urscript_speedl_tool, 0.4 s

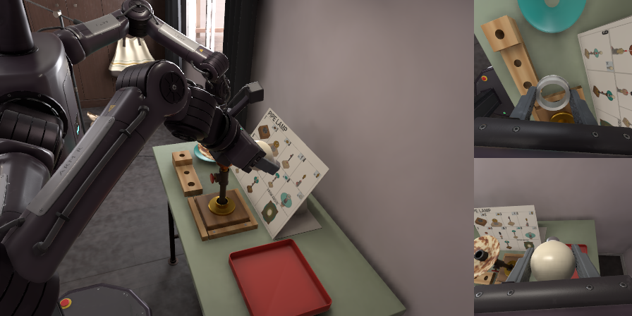R 78 370 544, 62 65 44, 50 10 -86, 56. L -33 650 1058, -1 100 0, 100 1 -5, 51. Base. Camera 846, 4 57 82, 100 -7 0

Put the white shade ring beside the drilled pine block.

speedl(in_tool([0.000, 0.000, 0.000, 0.00, 0.00, 0.00]), a=5) # right
rq_move(138) # right
speedl(in_tool([-0.001, -0.001, 0.204, 0.01, 0.01, 0.73]), a=5) # left
rq_move(151) # left
set_base([0.000, 0.000, 0.000])
